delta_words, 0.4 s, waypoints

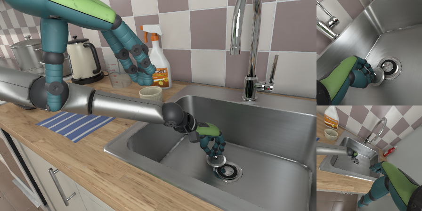R -90 89 251, 0 100 0, 82 0 57, 96, tips 15 -12 123, 21 106 124, 4 106 125, -13 107 122, -28 104 102. L 130 470 535, 12 99 4, -94 13 -32, 3, tips 15 -40 124, 23 -69 125, 6 -48 125, -10 -40 59, -21 -39 54. Camera 1245, -5 45 89, 99 12 0

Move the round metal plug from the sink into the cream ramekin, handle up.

R right 0 L left 10 up 52 away 1 cw 1 close 3t500491497i500505499m500503498r500499497l500499497
